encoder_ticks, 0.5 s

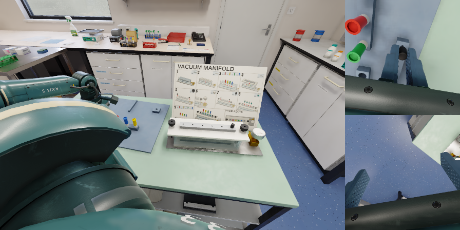R joints 151 25 -119 87 -38 97 -129, 397 -126 442, 0 0 -100, 0 100 0, 110. L joints 85 123 -100 107 -91 75 -72, 168 601 76, 0 0 -100, -82 -57 0, 12. Torso joints 476. Base. Head 47 40. Camera 86 63 514, 52 56 -64, 74 -68 0
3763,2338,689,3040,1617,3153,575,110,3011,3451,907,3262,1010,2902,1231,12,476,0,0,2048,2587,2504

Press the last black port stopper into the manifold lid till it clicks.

3764,2337,690,3036,1618,3156,574,110,3011,3343,1021,3378,1019,3008,1482,0,474,0,0,2048,2585,2504
